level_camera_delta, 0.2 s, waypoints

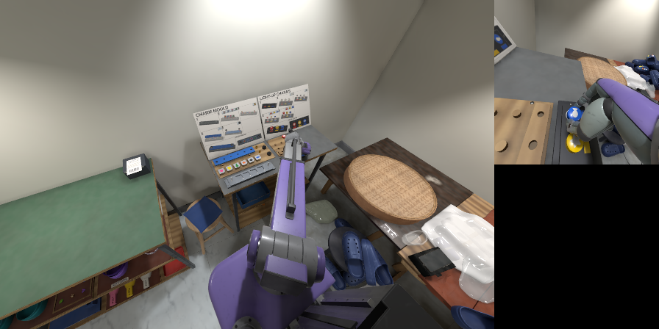R 350 776 756, -2 94 35, 100 0 6, 7, tips 15 30 122, 15 69 123, 7 33 77, -8 30 70, -17 31 62. Base. Head -31 50. Camera 814, 0 77 64, 100 0 0

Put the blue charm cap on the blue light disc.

R500497500500500500493t499505498i500495499m500500500r500500499l501500500 E500500
